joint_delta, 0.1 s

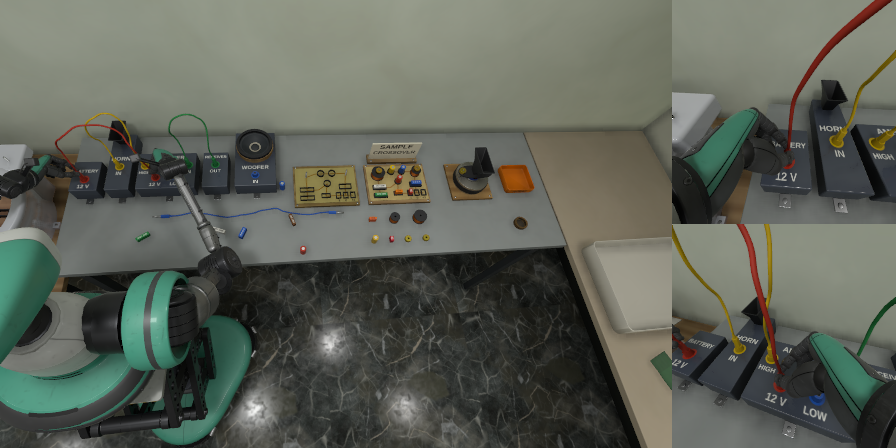R joints 37 12 -29 81 37 -57 36, 607 -9 912, -1 58 -81, 100 1 0, 0, tips 15 40 124, 16 56 126, 7 45 63, -10 43 56, -22 41 51. L joints 39 52 -44 91 49 -41 65, 608 233 911, 21 -55 -81, -93 -36 0, 0, tips 16 -38 124, 16 -56 125, 7 -44 69, -10 -41 61, -22 -40 55. Torso joints 308. Base. Camera -130 -466 2003, 41 -13 -90, -10 -99 10

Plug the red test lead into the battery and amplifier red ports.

R500500500502501499500501t501509497i502490497m500500499r500500499l500501500 L499500500500500501500500t500491497i501509497m500500497r500500497l501499499 B500500500
